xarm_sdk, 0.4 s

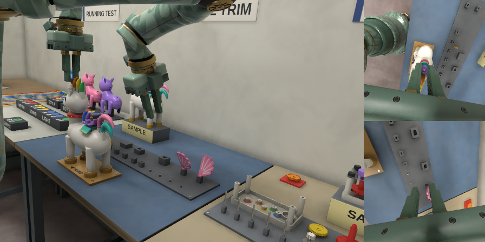R 487 -142 182, 35 -2 -94, 94 -6 35, 22. L 375 77 250, 0 -1 -100, 100 -6 0, 13. Base. Camera -50 -652 355, 77 59 -25, 62 -78 8
right.set_servo_cartesian([487.2, -141.8, 182.0, 159.6, 0.0, 86.3])
right.set_gripper_position(170)
left.set_servo_cartesian([374.6, 77.4, 249.9, 180.0, 0.4, 86.8])
left.set_gripper_position(99)
base.move(0.0, 0.0, 0.0)

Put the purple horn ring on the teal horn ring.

right.set_servo_cartesian([487.3, -141.8, 181.9, 159.6, 0.0, 86.3])
left.set_servo_cartesian([374.6, 76.8, 240.7, 179.9, 0.4, 86.8])
left.set_gripper_position(3)
base.move(-0.1, 0.0, 0.0)
